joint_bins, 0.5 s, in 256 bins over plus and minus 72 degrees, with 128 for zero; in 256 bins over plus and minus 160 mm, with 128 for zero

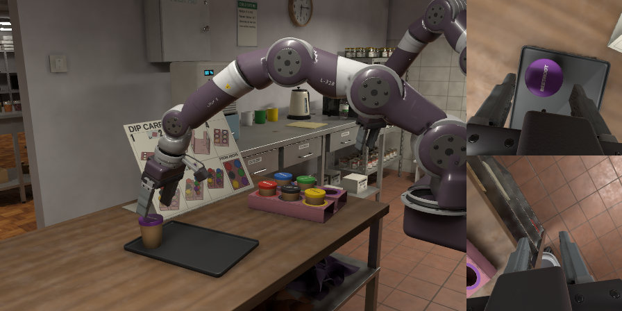R joints 18 19 15 106 0 22 -1, 477 -324 156, 29 -9 -95, -31 -95 0, 40. L joints 27 52 7 65 8 34 -18, 611 448 112, 37 10 -92, 25 -97 -1, 74. Torso joints 728. Base. Camera -185 973 447, 69 -69 -23, -71 -71 -1

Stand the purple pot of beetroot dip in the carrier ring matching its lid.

128 128 128 128 128 128 128 107 128 137 127 121 128 128 128 200 128 128 128 128
